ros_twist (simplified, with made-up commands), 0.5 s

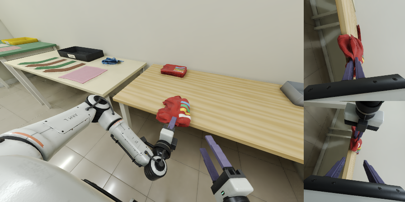R 427 -85 36, 89 43 -13, 12 5 99, 73. L 515 72 20, 99 0 -16, 16 0 99, 8. Base. Head 24 40. Camera 148 35 449, 70 31 -64, 41 -91 0

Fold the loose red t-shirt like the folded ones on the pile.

right_twist: {linear: {x: 0.013, y: 0.060, z: -0.024}, angular: {x: 0.02, y: -0.04, z: 0.05}}
right_gripper: {position: 0.075}
left_twist: {linear: {x: -0.019, y: 0.000, z: 0.000}, angular: {x: 0.01, y: -0.02, z: 0.00}}
left_gripper: {position: 0.005}
cmd_vel: {linear: {x: 0.000, y: 0.000}, angular: {z: 0.000}}
head: {pan: 0.00, tilt: 0.00}
